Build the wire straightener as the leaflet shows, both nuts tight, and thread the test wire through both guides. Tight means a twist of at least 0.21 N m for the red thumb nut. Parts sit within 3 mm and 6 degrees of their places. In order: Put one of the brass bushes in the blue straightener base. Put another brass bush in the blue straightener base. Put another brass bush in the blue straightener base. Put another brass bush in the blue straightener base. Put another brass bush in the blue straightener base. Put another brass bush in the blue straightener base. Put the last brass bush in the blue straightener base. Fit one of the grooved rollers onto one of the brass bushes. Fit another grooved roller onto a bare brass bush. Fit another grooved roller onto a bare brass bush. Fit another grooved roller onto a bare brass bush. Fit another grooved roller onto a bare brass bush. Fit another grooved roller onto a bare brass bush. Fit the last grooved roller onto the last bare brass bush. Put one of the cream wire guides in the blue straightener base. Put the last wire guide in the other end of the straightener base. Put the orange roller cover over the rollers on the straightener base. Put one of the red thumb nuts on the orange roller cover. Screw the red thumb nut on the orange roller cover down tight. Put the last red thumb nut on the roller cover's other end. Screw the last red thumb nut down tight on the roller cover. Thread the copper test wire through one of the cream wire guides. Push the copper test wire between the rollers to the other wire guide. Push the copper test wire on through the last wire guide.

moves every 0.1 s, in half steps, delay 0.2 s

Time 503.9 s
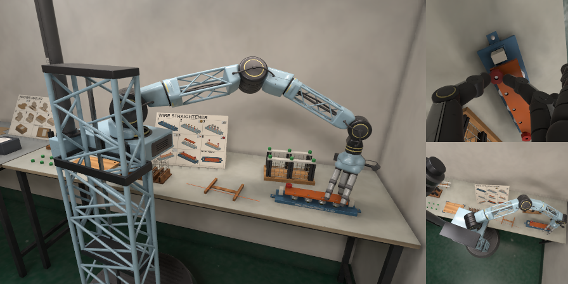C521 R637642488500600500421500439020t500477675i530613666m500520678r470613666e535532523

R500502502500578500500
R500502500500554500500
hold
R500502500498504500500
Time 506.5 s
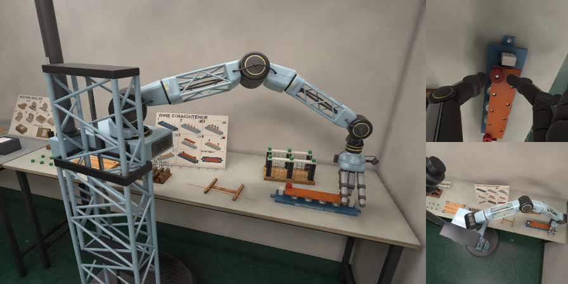C521 R637641488500600500496500400034t500470676i530624657m500527678r470618663e535522511

R498500498500414500500r500504496
R500498500500414500500r500504496
R500498500500414500500r500503497
R500500500500414500500
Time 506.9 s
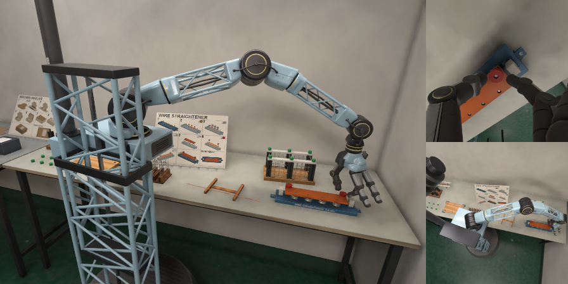C521 R637641488500600500559500419034t500470676i530624657m500527678r470620661e535520506

R500500500500412500500
R500500500500410500500r500503497
R498500500500410500500r500503497
R498500500500410500500r500503497
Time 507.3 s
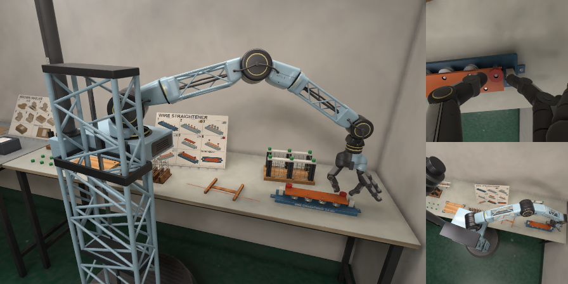C521 R637641488500600500594500466034t500470676i530624657m500527678r470619662e535519501

R500502500500410500500r500503497
R500502500498412500500r500503497
R500502500498412500500
R500502500500412500500r500505496
